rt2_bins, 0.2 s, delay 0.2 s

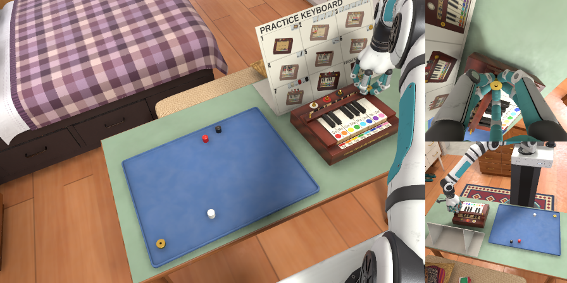R 615 -449 97, 0 0 -100, -88 47 0, 20, tips 0 -17 146, 17 -5 146, 11 14 146, -10 15 146, -17 -5 146. Base. Camera 46 195 826, 63 -14 -77, -36 -92 -13

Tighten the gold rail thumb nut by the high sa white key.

0 128 128 128 128 128 139 222 128 123 130 134 126 130 131 132 130 125 133 130 123 126 130 128 128 128
